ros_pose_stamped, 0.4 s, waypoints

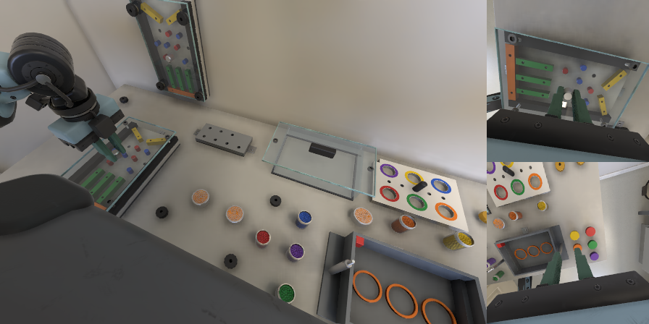R 373 -366 182, 0 0 -100, 0 -100 0, 26. L 361 426 66, 0 0 -100, 100 0 0, 17. Base. Camera 210 30 429, 55 24 -80, 40 -91 0
right_pose: {position: {x: 0.3727, y: -0.3664, z: 0.1822}, orientation: {x: 1.000, y: 0.000, z: 0.002, w: 0.000}}
right_gripper: {position: 0.0259}
left_pose: {position: {x: 0.3608, y: 0.4257, z: 0.0662}, orientation: {x: -0.707, y: -0.707, z: 0.000, w: 0.000}}
left_gripper: {position: 0.0174}
base: {forward: 0.0000, left: 0.0000, turn_left: 0.000}

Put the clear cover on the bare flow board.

right_pose: {position: {x: 0.3724, y: -0.3667, z: 0.1822}, orientation: {x: 1.000, y: 0.000, z: 0.000, w: 0.000}}
left_pose: {position: {x: 0.3608, y: 0.4257, z: 0.0582}, orientation: {x: -0.701, y: -0.713, z: -0.003, w: -0.002}}
left_gripper: {position: 0.0098}
base: {forward: 0.0004, left: 0.0001, turn_left: 0.001}
